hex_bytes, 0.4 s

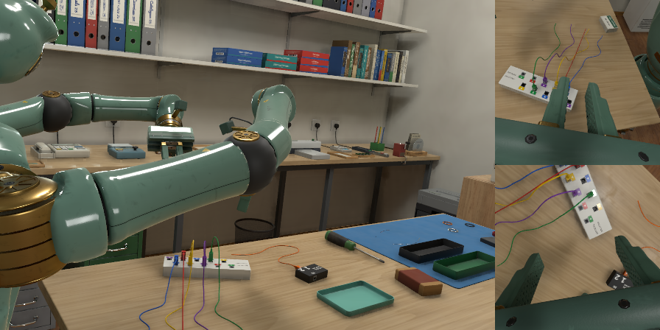R 21 260 988, -18 97 13, 10 -11 99, 84. L -153 233 1101, 25 57 -78, -96 2 -29, 20. Camera 464, 2 19 98, 100 -10 0

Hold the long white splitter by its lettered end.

7AC7DF98F8008008003C86B780B8E3802819800D07
